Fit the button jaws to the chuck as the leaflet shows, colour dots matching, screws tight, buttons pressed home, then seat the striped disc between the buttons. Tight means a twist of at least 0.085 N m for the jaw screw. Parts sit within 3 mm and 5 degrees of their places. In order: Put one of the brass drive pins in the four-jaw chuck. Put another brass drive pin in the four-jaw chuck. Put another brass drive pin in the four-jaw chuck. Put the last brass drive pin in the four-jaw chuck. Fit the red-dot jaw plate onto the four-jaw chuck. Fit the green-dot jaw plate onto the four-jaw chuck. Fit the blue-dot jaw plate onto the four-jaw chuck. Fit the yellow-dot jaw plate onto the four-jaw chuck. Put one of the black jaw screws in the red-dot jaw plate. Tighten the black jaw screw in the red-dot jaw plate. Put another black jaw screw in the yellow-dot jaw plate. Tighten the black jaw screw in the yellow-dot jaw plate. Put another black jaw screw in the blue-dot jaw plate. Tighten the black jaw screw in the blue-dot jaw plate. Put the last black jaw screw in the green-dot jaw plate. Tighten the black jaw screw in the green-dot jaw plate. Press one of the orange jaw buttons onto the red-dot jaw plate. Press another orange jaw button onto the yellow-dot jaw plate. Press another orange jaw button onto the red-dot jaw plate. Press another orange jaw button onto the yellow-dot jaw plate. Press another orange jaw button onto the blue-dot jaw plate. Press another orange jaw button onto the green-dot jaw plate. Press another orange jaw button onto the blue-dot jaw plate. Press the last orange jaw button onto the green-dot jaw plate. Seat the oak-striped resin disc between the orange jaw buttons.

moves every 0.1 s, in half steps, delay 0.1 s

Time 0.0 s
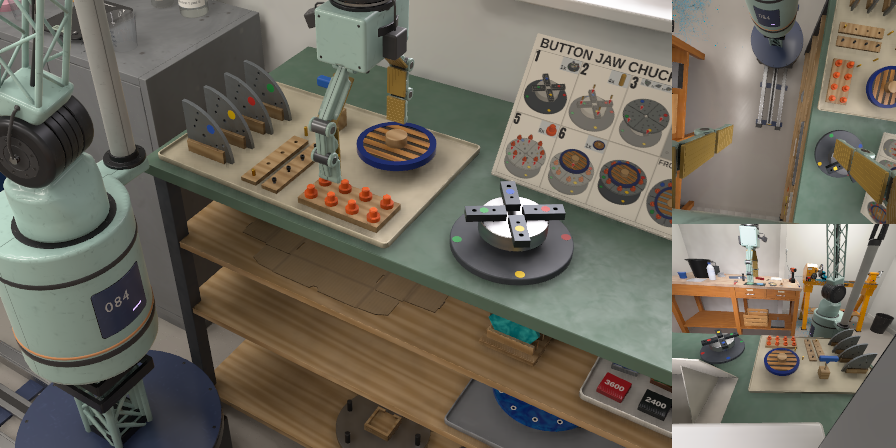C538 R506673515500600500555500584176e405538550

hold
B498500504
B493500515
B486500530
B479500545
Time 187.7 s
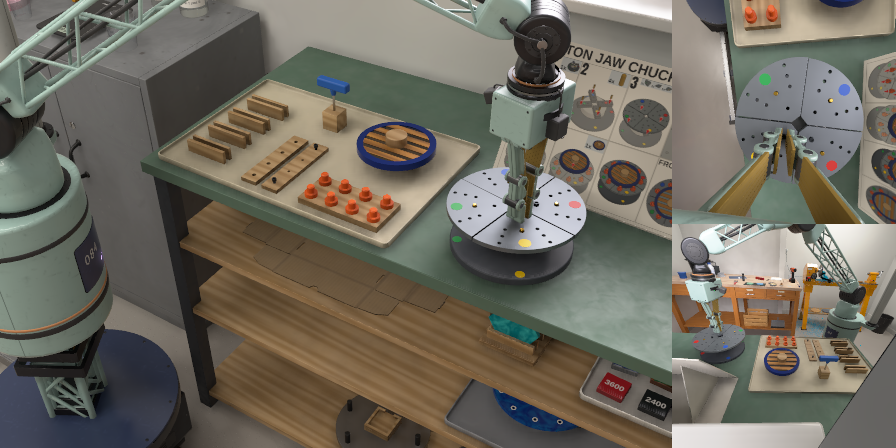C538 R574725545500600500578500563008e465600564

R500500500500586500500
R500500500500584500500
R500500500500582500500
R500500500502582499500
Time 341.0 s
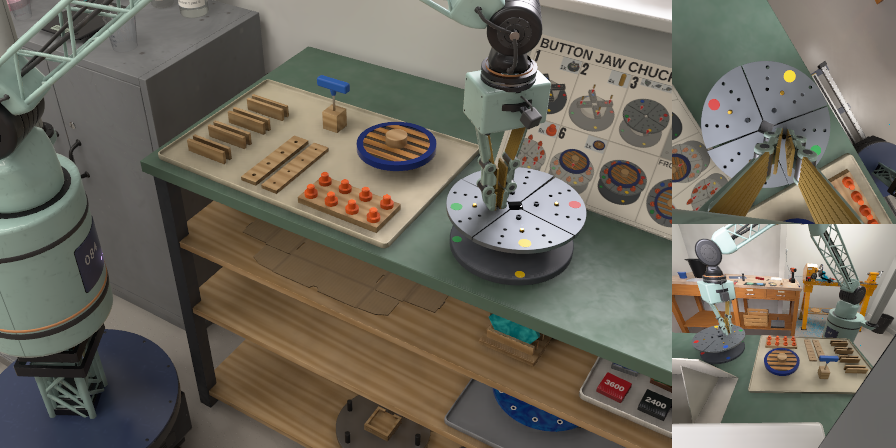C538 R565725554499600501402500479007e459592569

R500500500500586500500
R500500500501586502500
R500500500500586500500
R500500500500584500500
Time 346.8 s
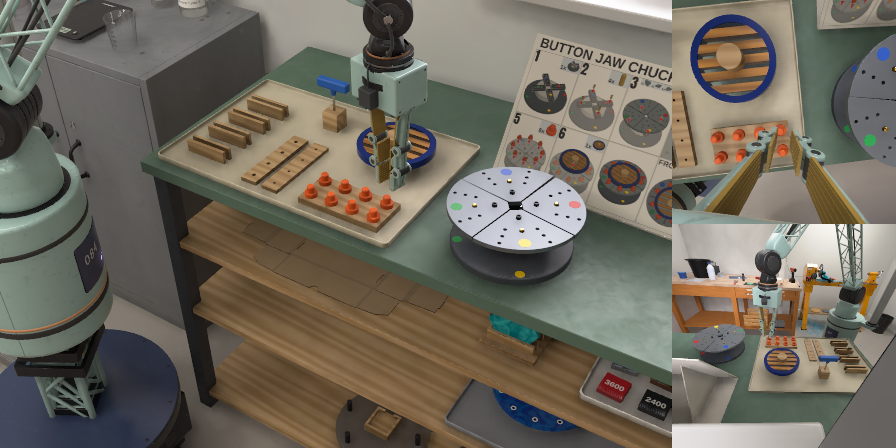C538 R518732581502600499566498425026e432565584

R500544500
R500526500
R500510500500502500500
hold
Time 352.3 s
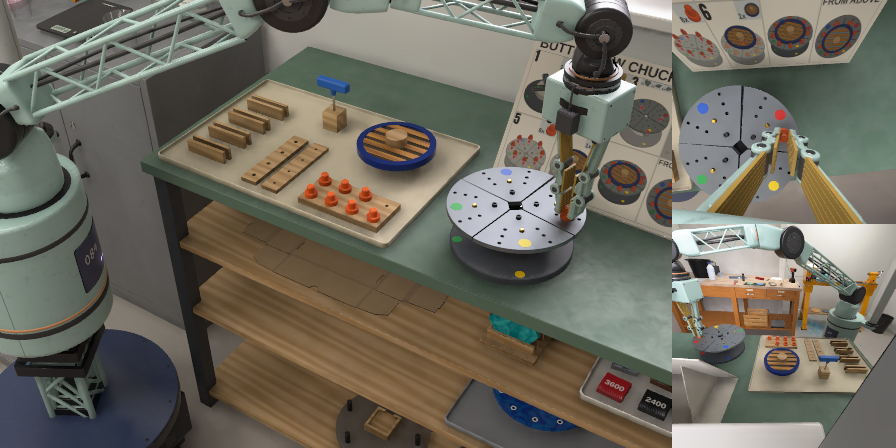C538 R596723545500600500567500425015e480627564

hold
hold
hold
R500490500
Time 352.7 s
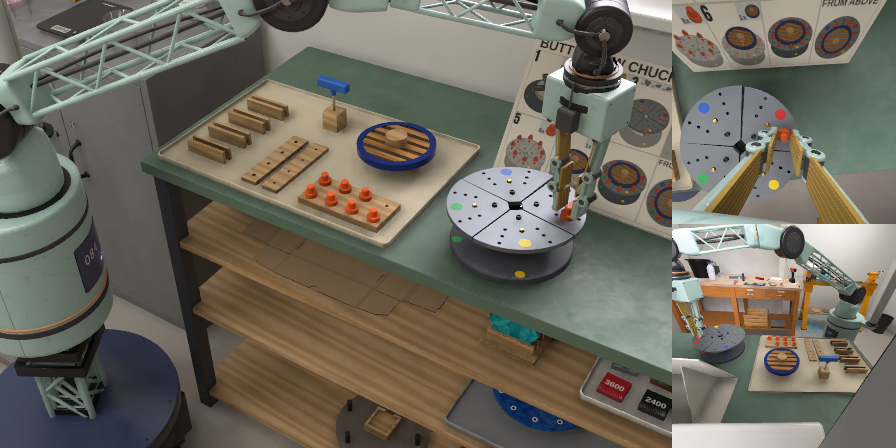C538 R596723545500600500567500425026e480627564

R500472500
R492454503
R479444507
R458456512
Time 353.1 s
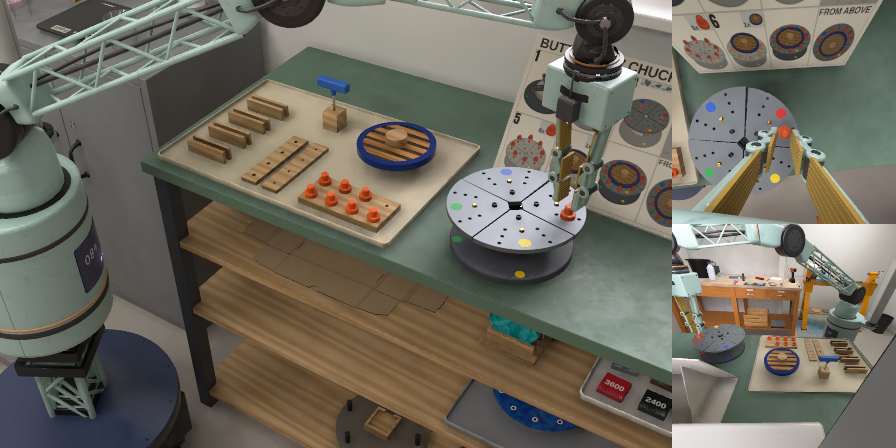C538 R595716545500600500567500425026e479625564

R437478520
R420502526
R407512530
R399516533
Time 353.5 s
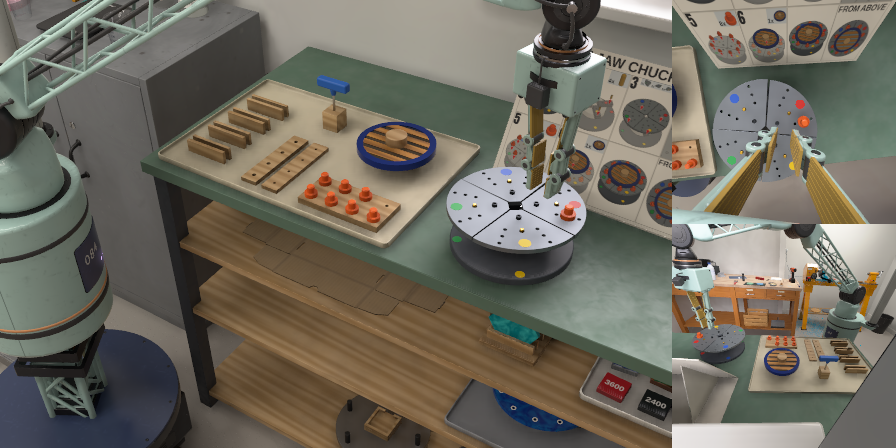C538 R582713549501600499567499425026e469606567

R393518535
R393518535
R395518532
R395518532
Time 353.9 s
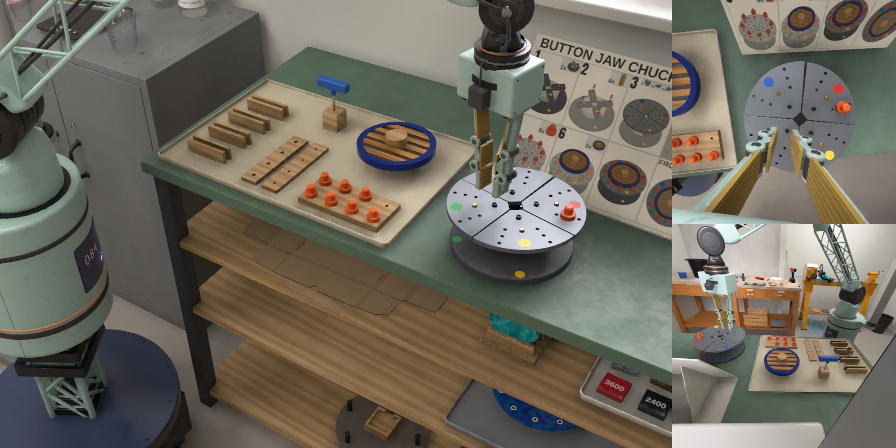C538 R560718556502600499567498426026e454586571

R395520532
R393520533
R395520534
R395520534501500504500
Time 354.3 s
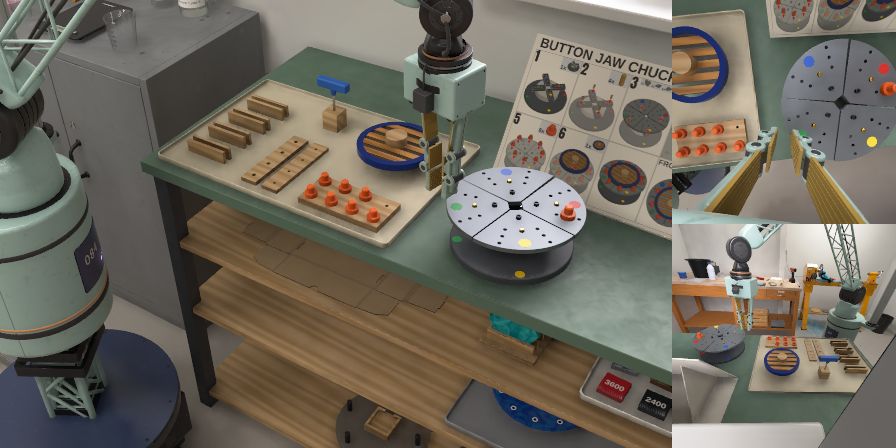C538 R538722562502600499567498425026e441573574

R395520534
R398524531
R412534528
R433548521
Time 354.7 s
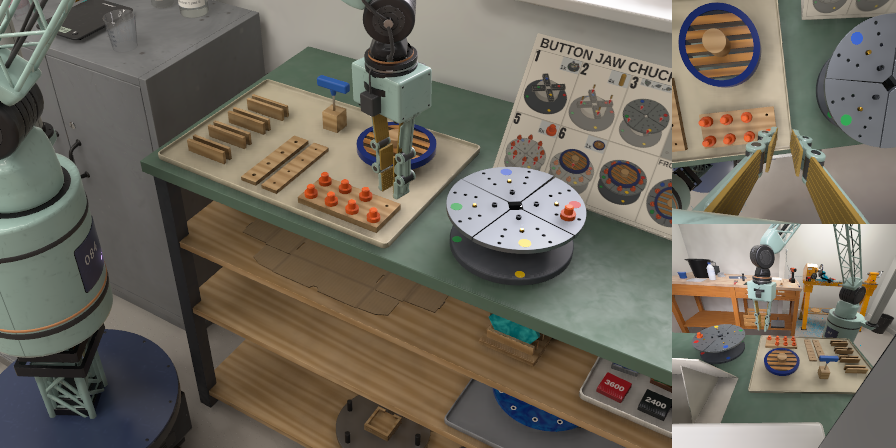C538 R517727569502600499567498425026e430563578

R462562513
R485566505
R496554501
R500534500
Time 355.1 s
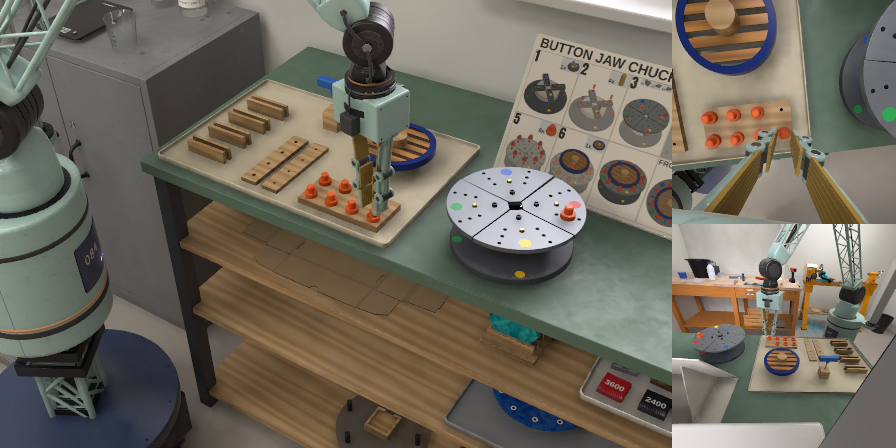C538 R510739571501600499567499425026e431564579

R500514500
hold
hold
hold
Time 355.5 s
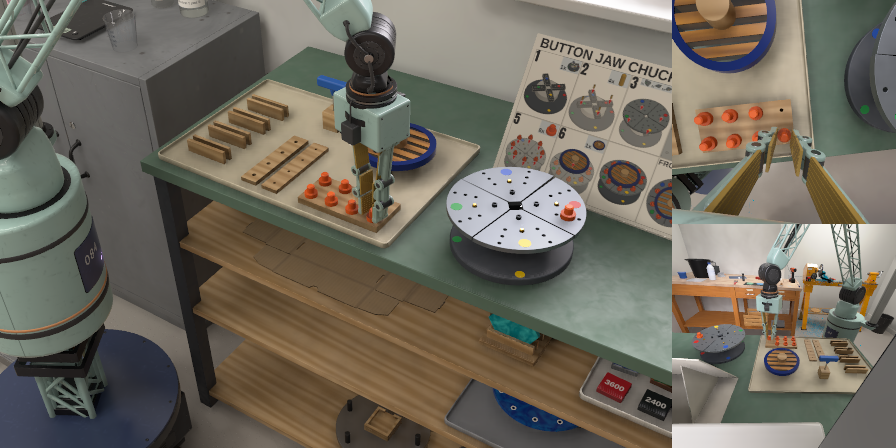C538 R510742571500600500567500425026e434567578

R500500500500500500474
hold
hold
hold
hold
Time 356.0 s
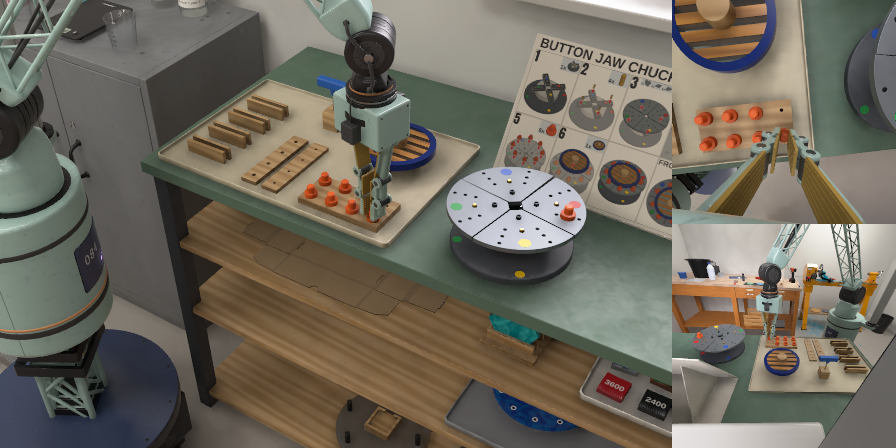C538 R510742571500600500567500425015e434566578

hold
R500494500
R500476500
R504452499
R513426494
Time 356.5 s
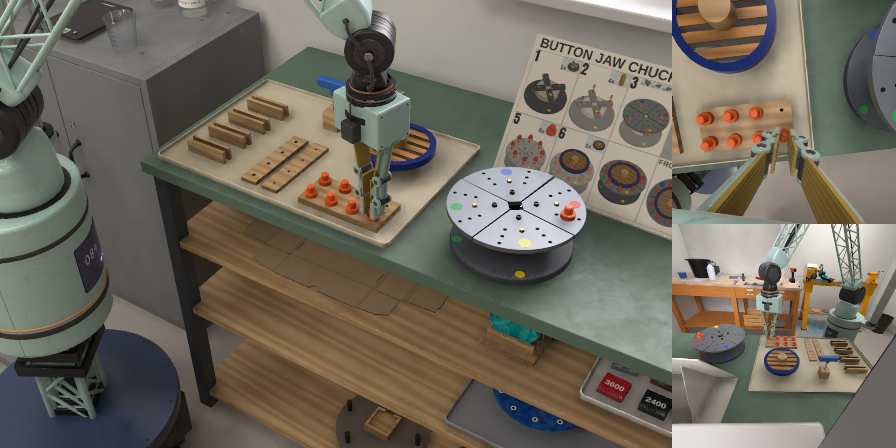C538 R510740571500600500567499425014e433566578

R526414485
R548414473
R569430461
R587454453
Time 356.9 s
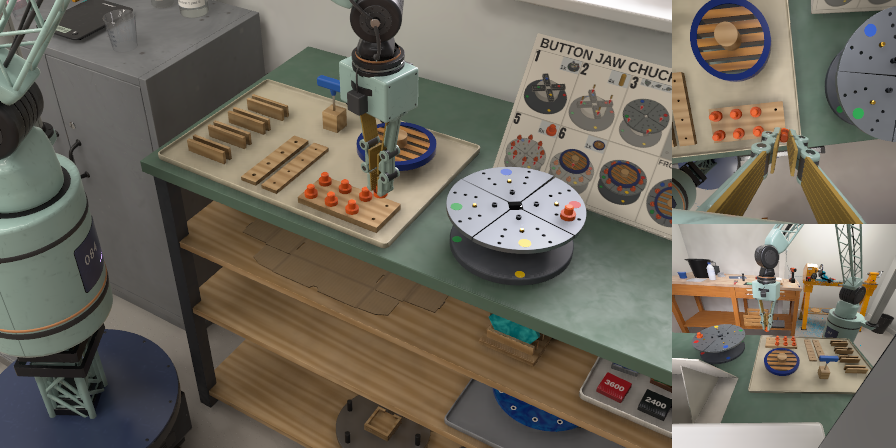C538 R515724568501600500567499426014e426561578

R596474448
R600486446
R601490444
R601492444
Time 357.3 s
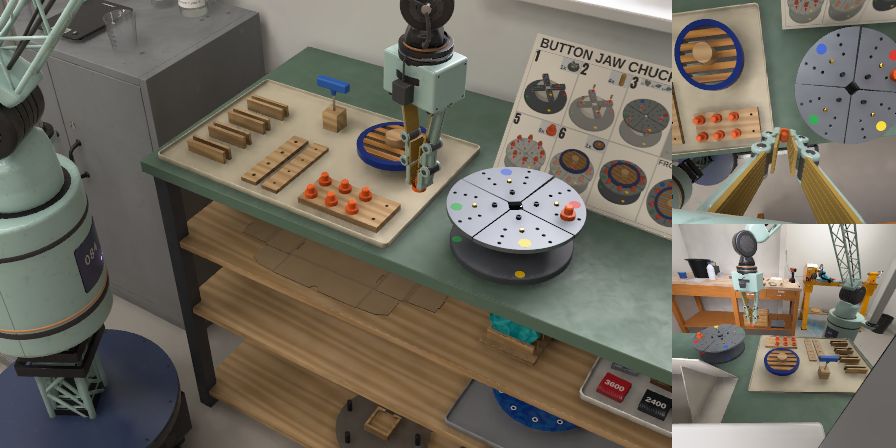C538 R533716559498600500567501425014e436568573

R601492444
R601490444
R601492444499502496500
R602492446
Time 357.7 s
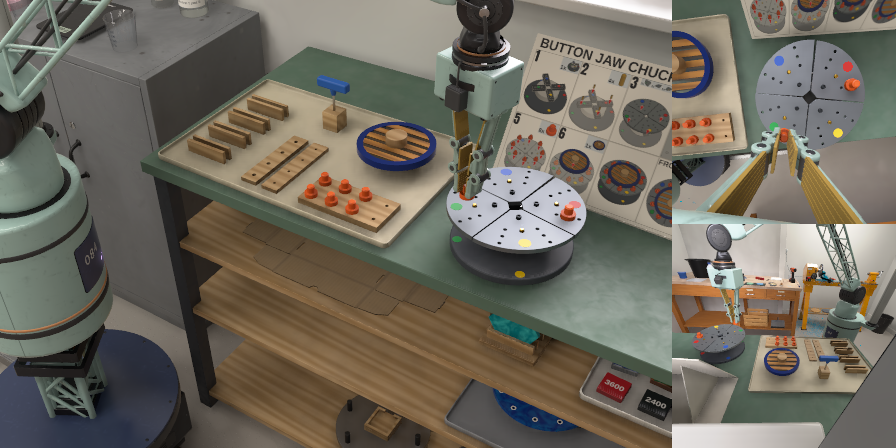C538 R554713548498600500567501425014e449581567

R600494446
R594496448
R585510452
R564530465
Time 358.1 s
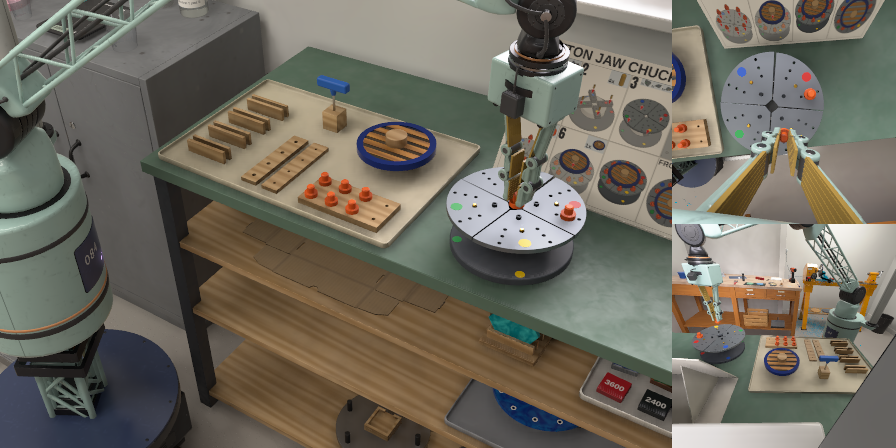C538 R574711538498600501566502425014e463599561

R541546477
R519546489
R507534496
R502518499
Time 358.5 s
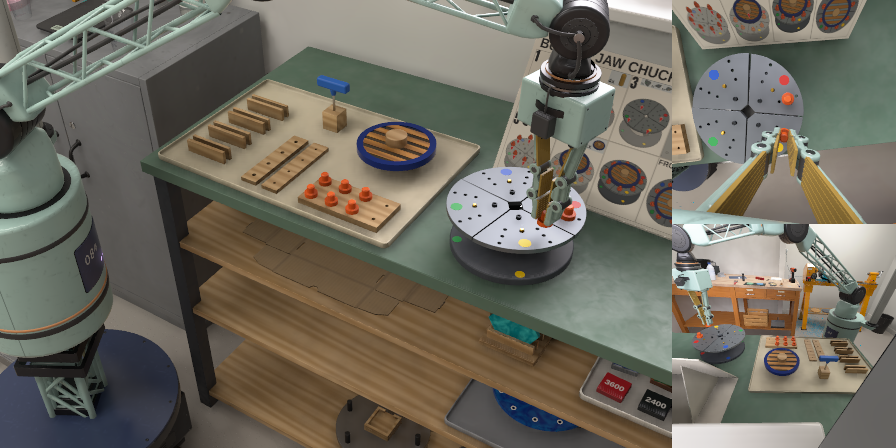C538 R583718532499600500566501425014e471611557

hold
hold
R499510503
R498520501
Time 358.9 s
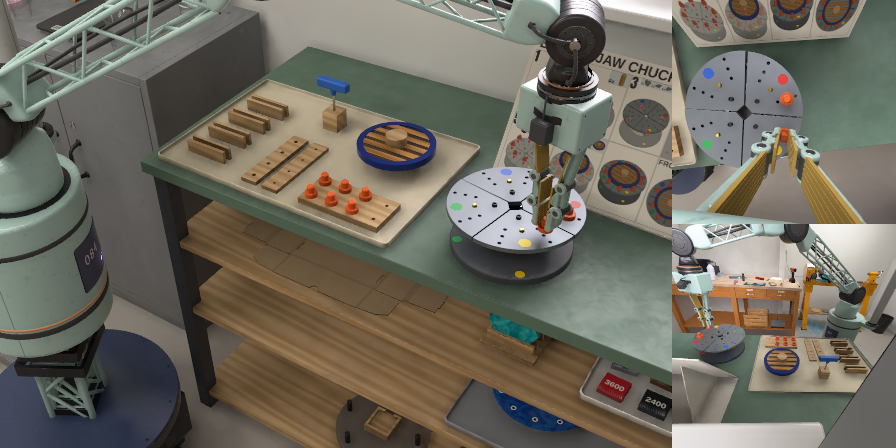C538 R583720532500600500566500425014e470611557

R498522501
R500518500
R500520500
R500522500
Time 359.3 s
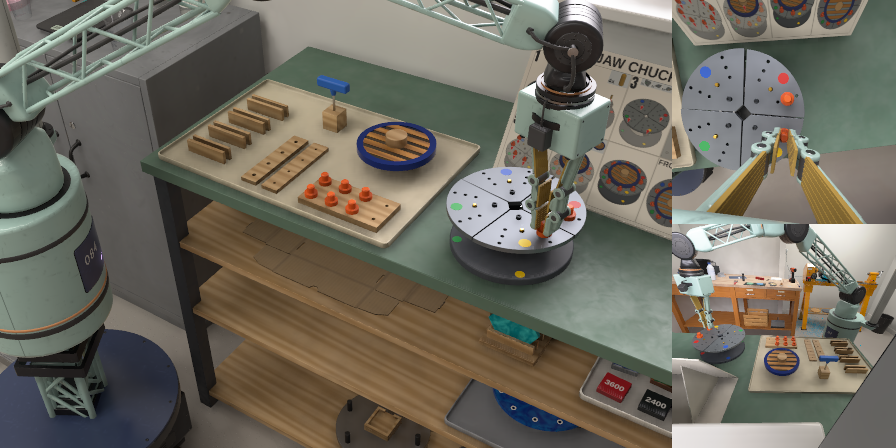C538 R583722532500600500566500425014e470611557

hold
R500516500
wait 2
R500506500
R500496500
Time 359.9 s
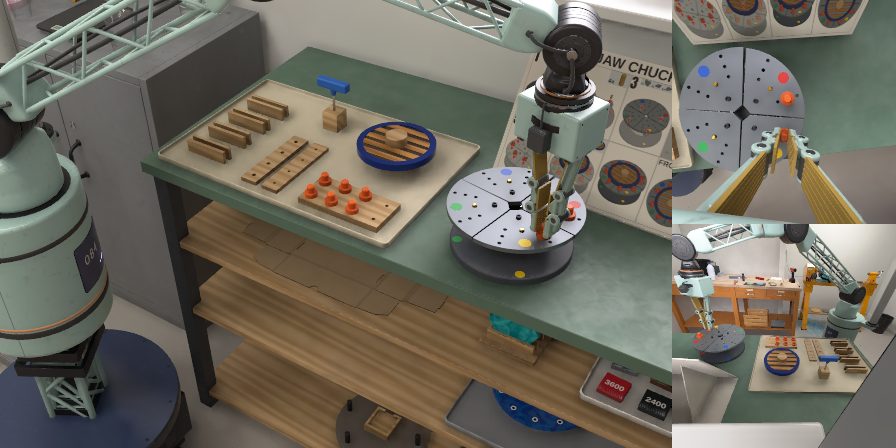C538 R583723532500600500566500425014e471611557

hold
hold
R500494500
hold
hold
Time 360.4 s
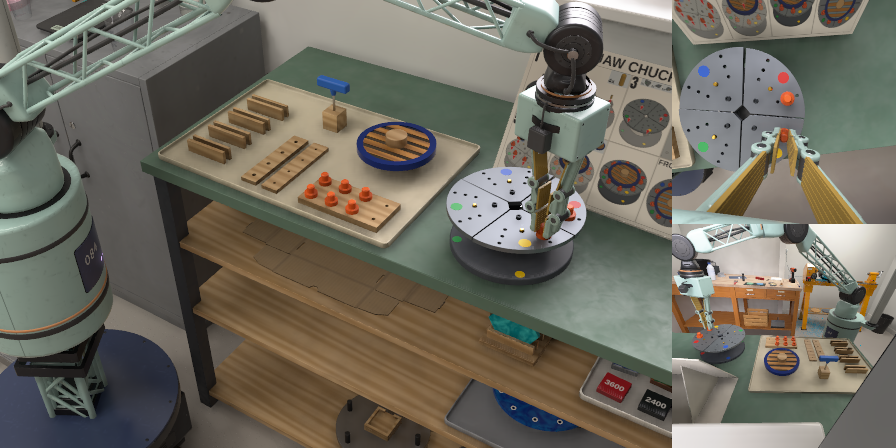C538 R583723532500600500566500425014e471611557

R500500500
hold
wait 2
R500500500500500500512
hold
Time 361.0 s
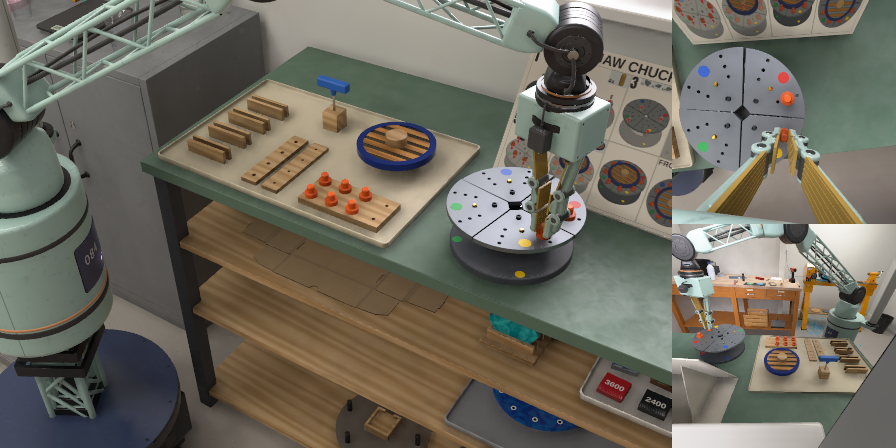C538 R583723532500600500566500425014e471612557

hold
hold
R500492500
R500470500
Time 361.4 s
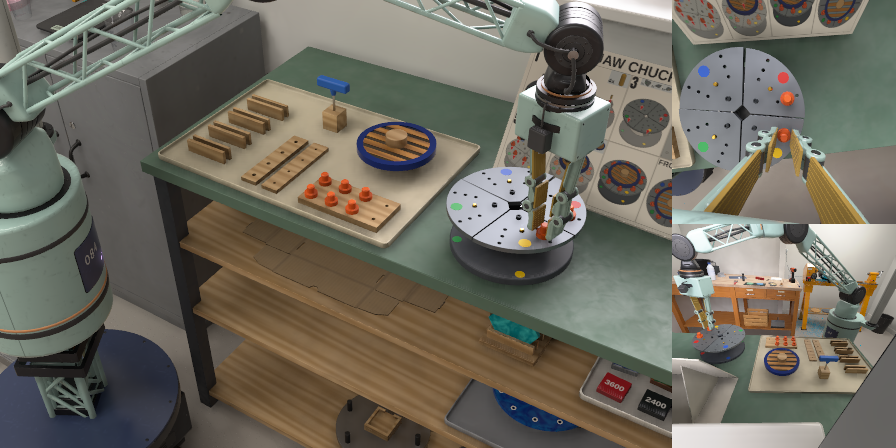C538 R583723532500600500566500425026e471612557

R495450504
R482442515
R465454527
R442478546
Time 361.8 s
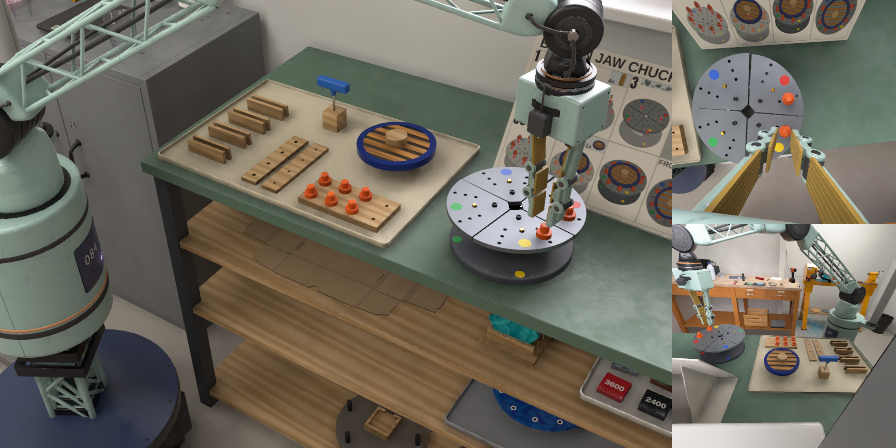C538 R582715533500600500566500425026e468607558

R423502558
R413516566
R409516567
R408518570
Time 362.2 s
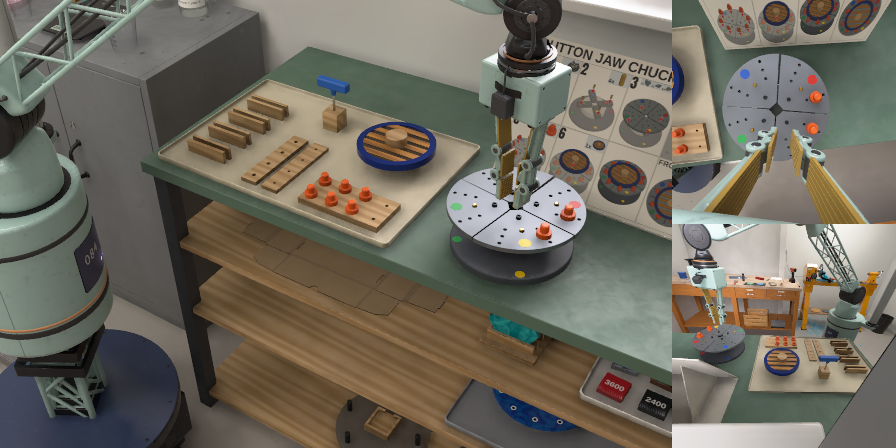C538 R567714544501600499566499425026e457590565

R408520570
R407520568
R410518569
R409518567
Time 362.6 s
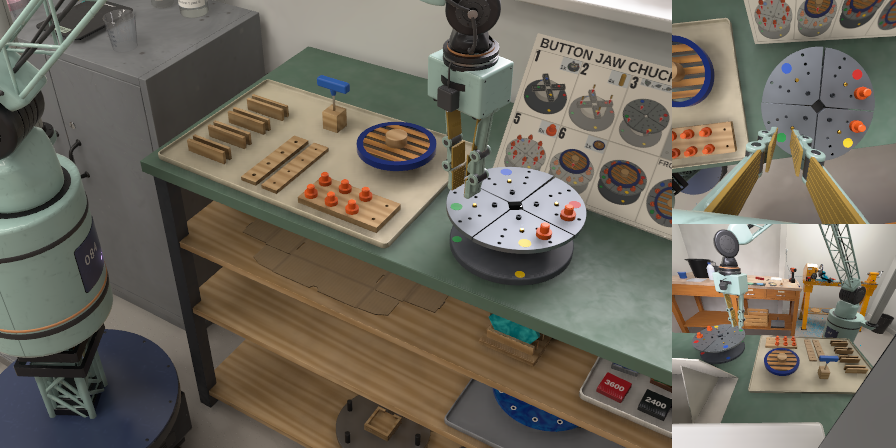C538 R548718558502600499566498425026e445576573

R409520567
R409520567
R410520569
R408520570
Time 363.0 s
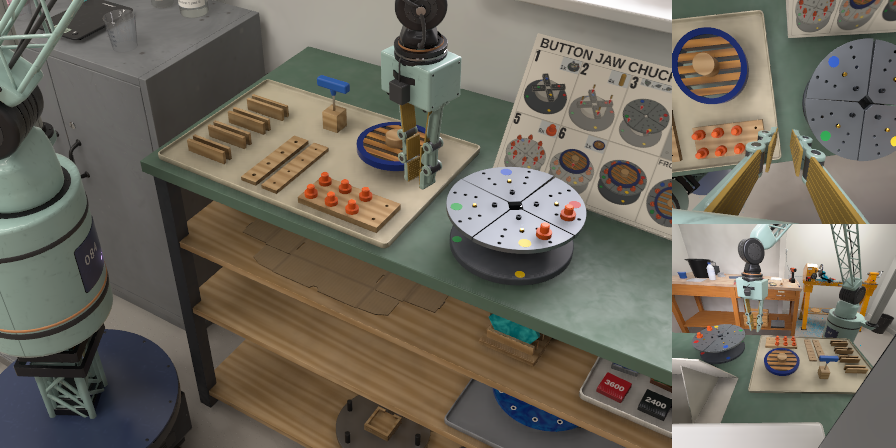C538 R529722572502600499566498425026e434566580

R413524566501498504500
R423534558
R442550546
R467564526
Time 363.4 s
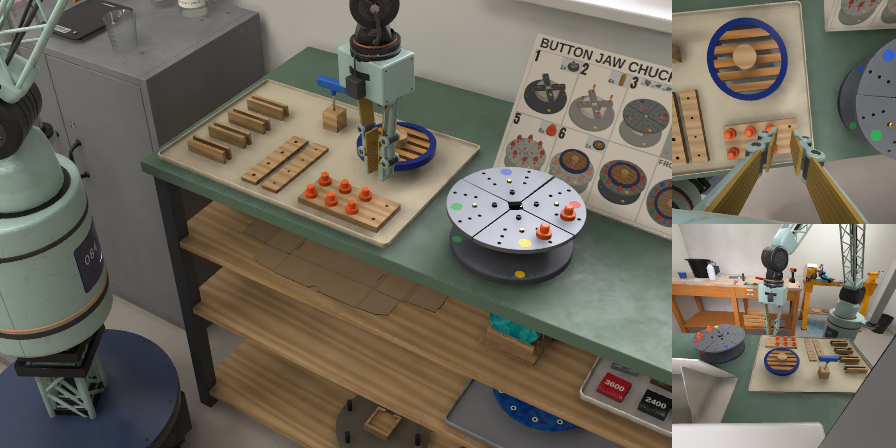C538 R511728585502600499567498425026e426560587

R485566512
R497554503
R498534501
R500514500
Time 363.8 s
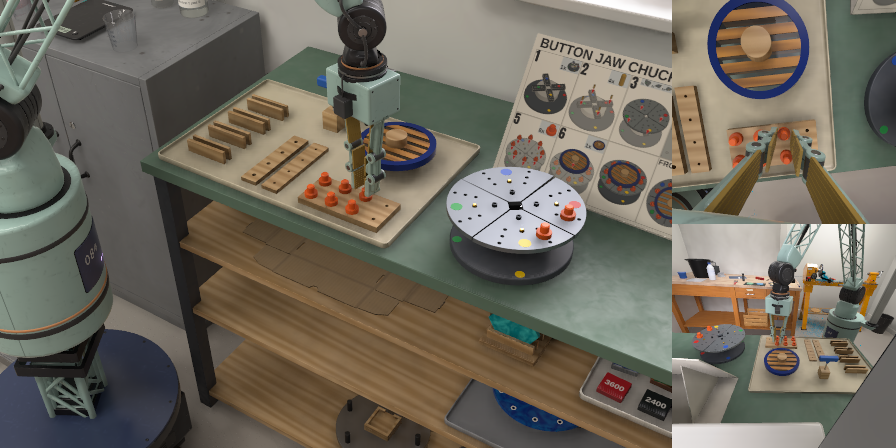C538 R506740588500600499567499425026e431564589

hold
hold
hold
R500500500500500500474
hold
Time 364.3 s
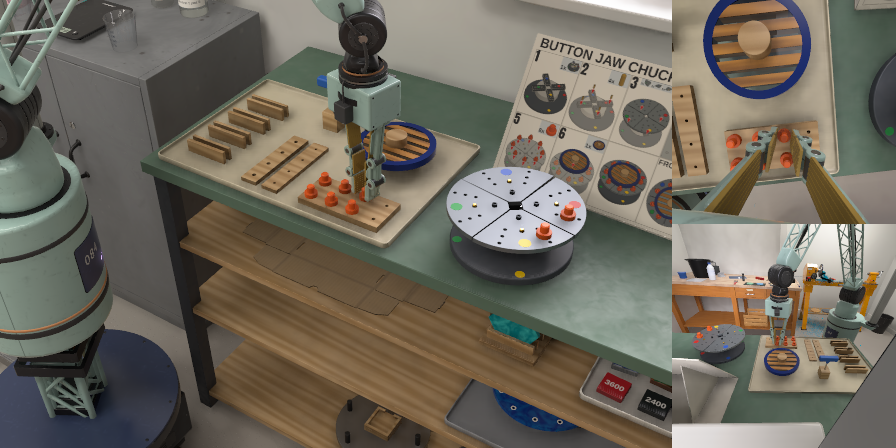C538 R506742588500600500567499425026e433565588

hold
hold
hold
hold
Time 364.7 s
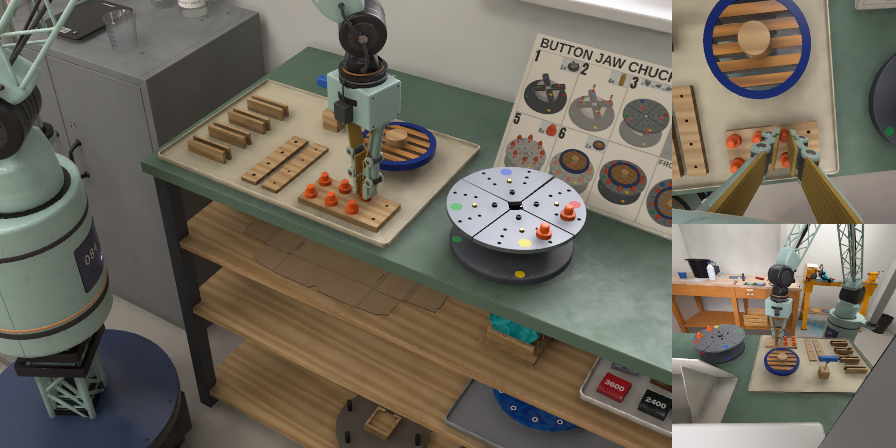C538 R506742588500600499567499425014e433565588

R500492500
R500476500
R504450499
R513426495
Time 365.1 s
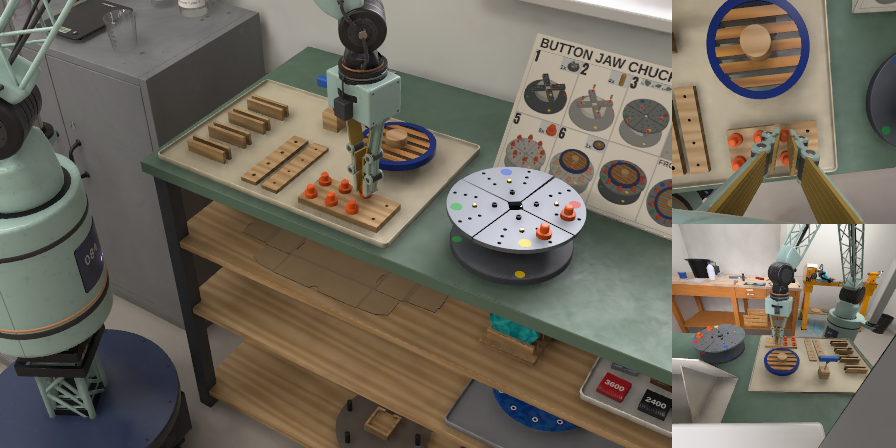C538 R506739588501600499567499425014e431564588

R531412491
R554416484
R577432478
R596456471
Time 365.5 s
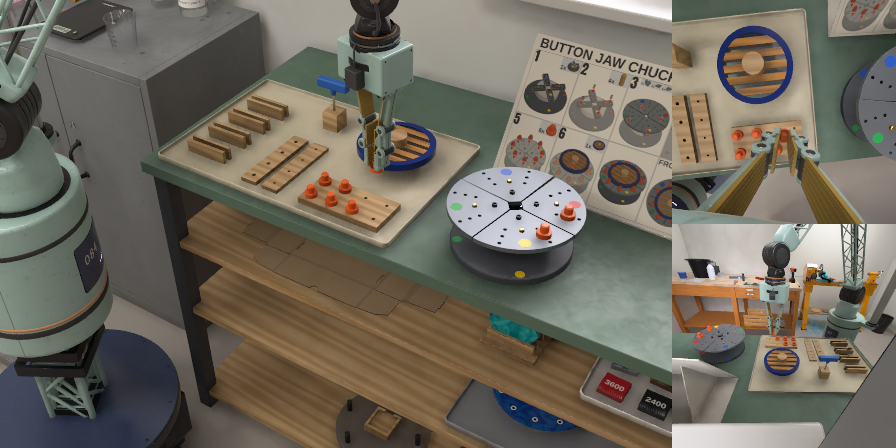C538 R514722586501600500567499426014e425559587

R605476468
R609488467
R609490467
R610492468
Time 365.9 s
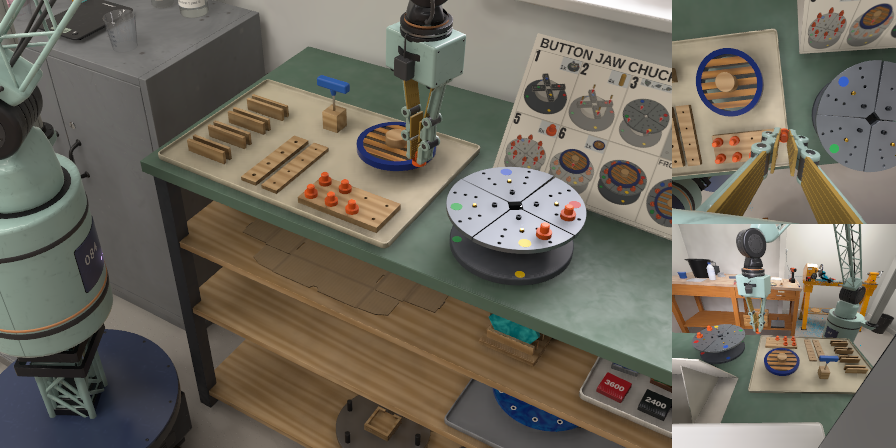C538 R535716580498600500567501426014e435567584

R609492467
R609494467
R609494467
R612494468
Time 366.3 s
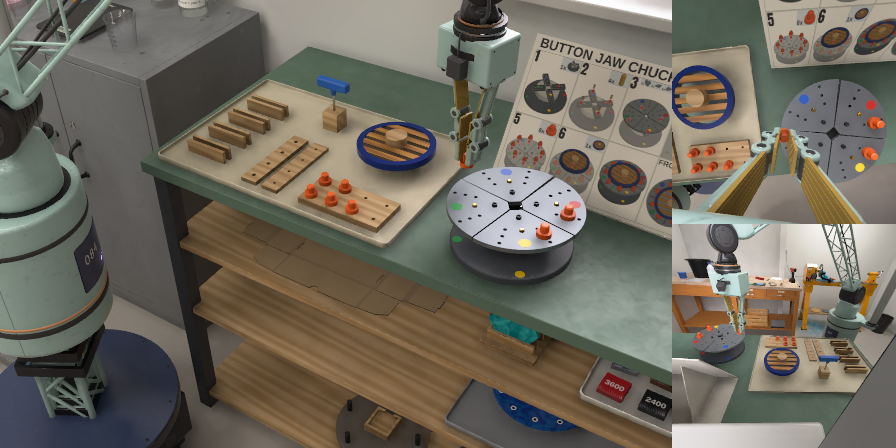C538 R557714574498600500567501425014e449579581

R612492468
R609494467
R607496467
R602500469
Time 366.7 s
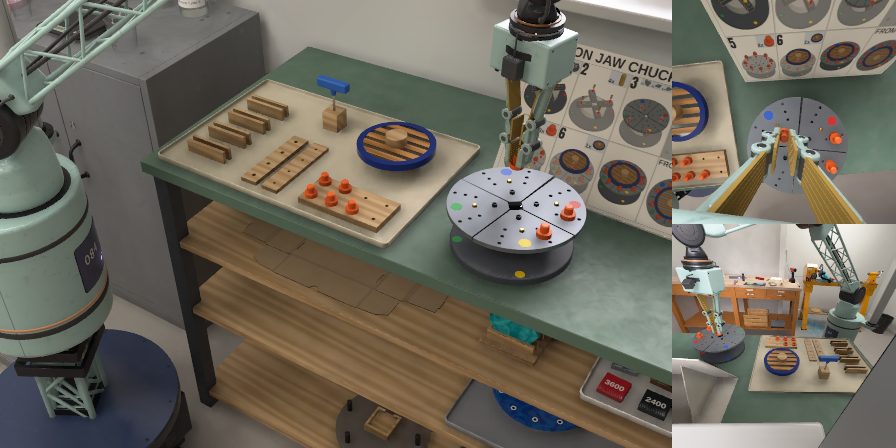C538 R579711568498600500567501425014e464597578

R588512474
R567534479
R542548488
R520544495
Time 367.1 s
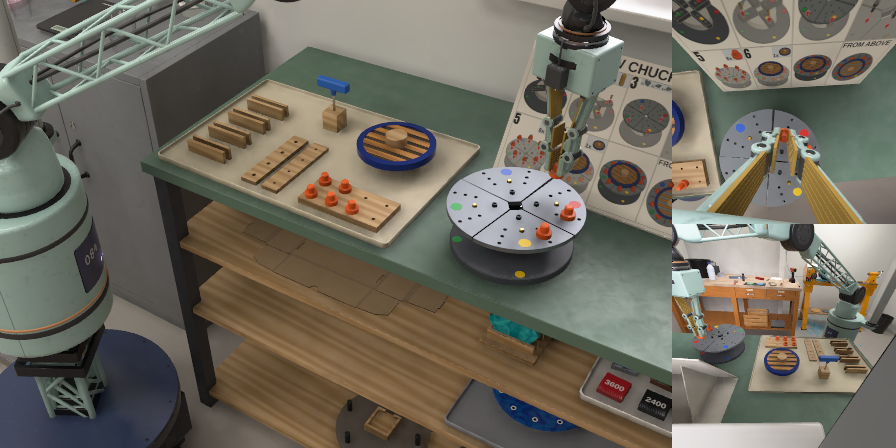C538 R595714563499600500567501425014e478619574

R506530500
R502516499
hold
hold
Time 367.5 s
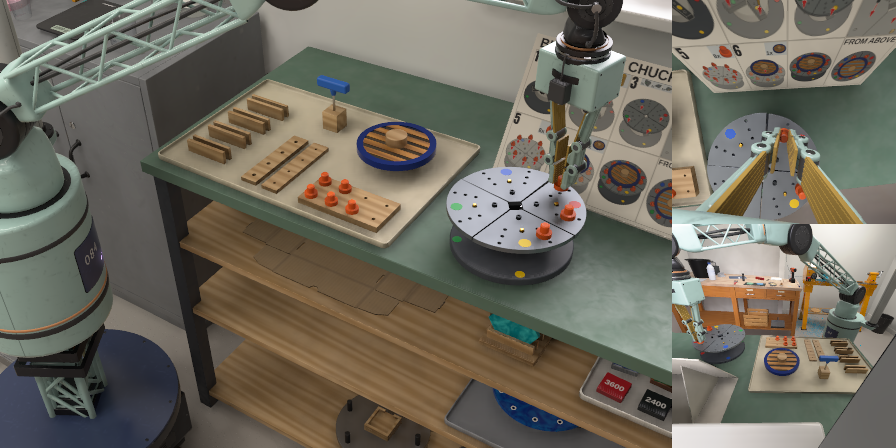C538 R596720563500600499567499425014e479623574

hold
R499510503
R499518503
R499522503
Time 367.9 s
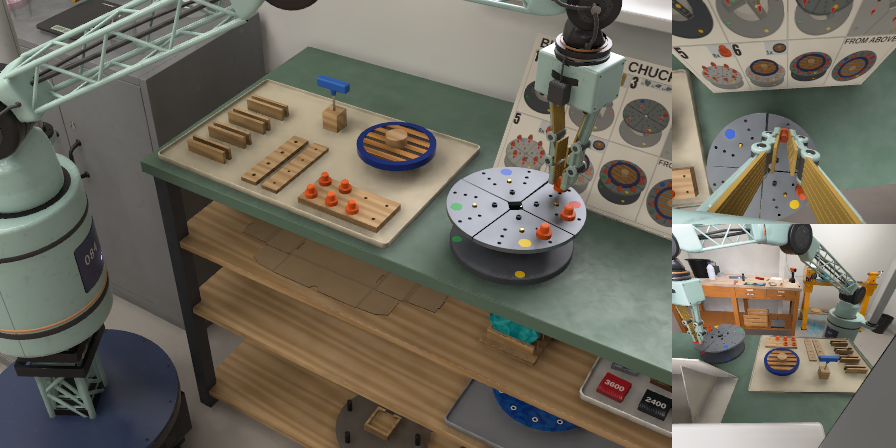C538 R596721563500600500567500425014e479622574

R500518500
R500520500
R500522500
R500520500
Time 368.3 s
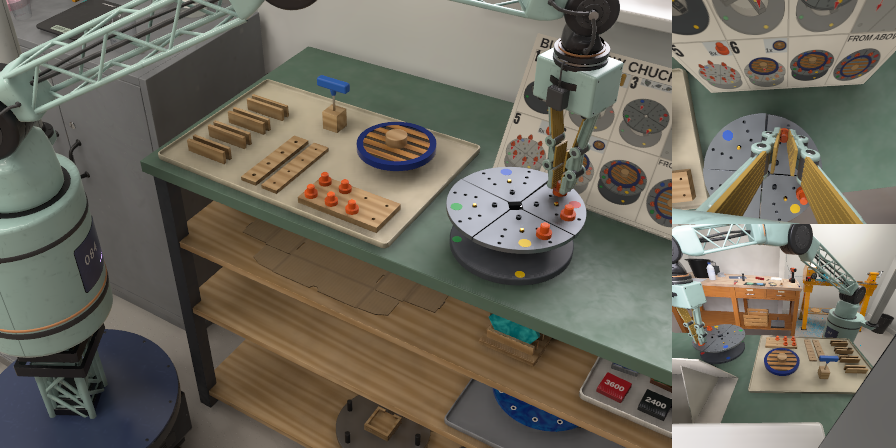C538 R596723563501600499567499425014e479622574

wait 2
R501506502
R501498502
R500496500
hold
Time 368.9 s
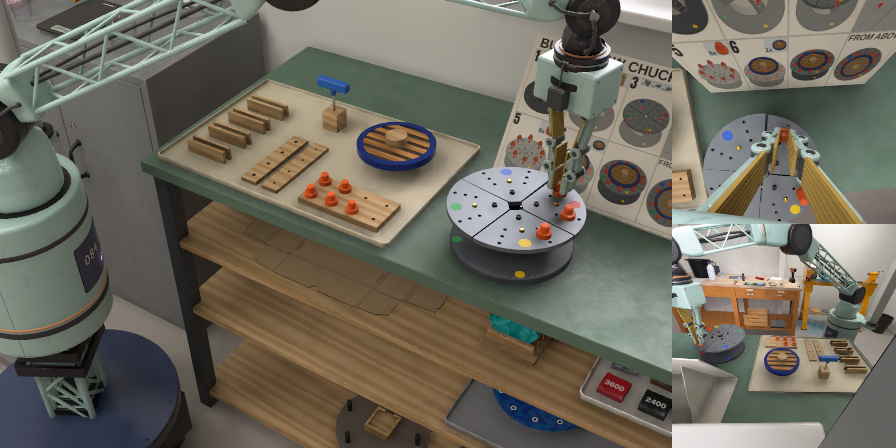C538 R596723563500600499567499425014e479623574

hold
R500500500
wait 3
R500500500500500500512
hold
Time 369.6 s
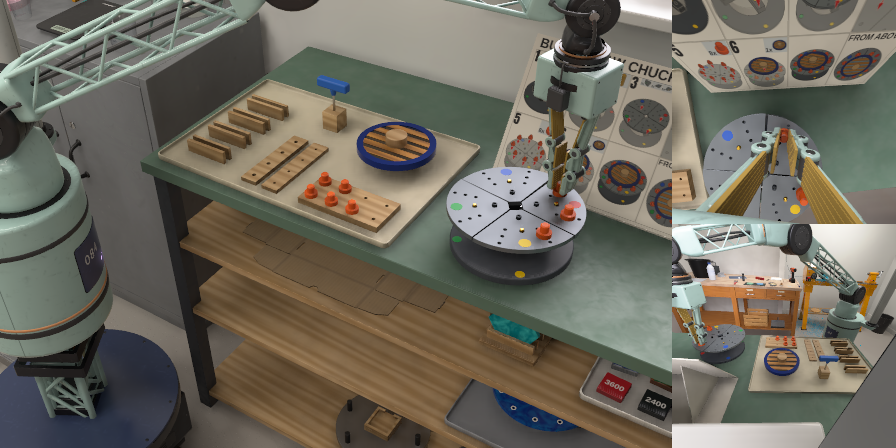C538 R596723563500600499567499425014e479623574

hold
hold
R500492500
R499470503
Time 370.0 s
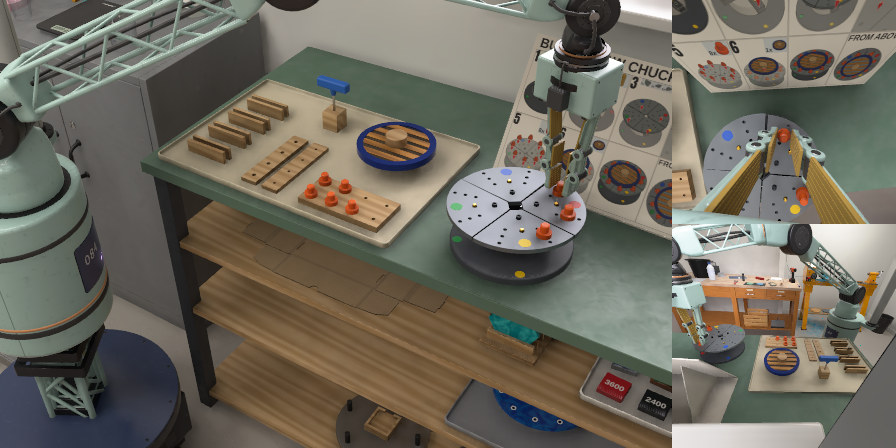C538 R596723563500600499567499425026e479623574

R492450503
R477440506
R458452506
R432476511
